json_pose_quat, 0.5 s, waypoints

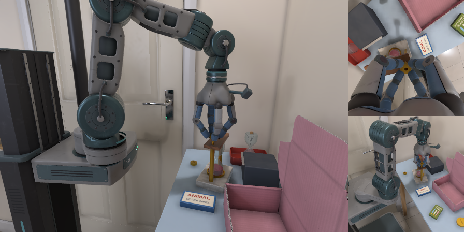R 459 -34 193, 0 0 -100, -100 -9 0, 22, tips 0 -21 156, 20 0 157, 0 20 157, -20 0 157. Base. Camera 388 -638 406, -8 96 -26, 100 8 0
{"arm": {"position": [0.459, -0.034, 0.193], "rotation": [0.000, 0.739, -0.674, -0.002], "gripper": 0.022, "thumb": [0.000, -0.021, 0.156], "index": [0.020, 0.000, 0.157], "middle": [0.000, 0.020, 0.157], "ring": [-0.020, 0.000, 0.157]}, "base": [0.000, 0.000, 0.000]}

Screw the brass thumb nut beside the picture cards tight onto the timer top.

{"arm": {"position": [0.459, -0.034, 0.178], "rotation": [-0.001, 0.739, -0.674, -0.002], "gripper": 0.007, "thumb": [0.000, -0.013, 0.153], "index": [0.004, 0.001, 0.149], "middle": [0.000, 0.006, 0.150], "ring": [-0.006, 0.001, 0.151]}}
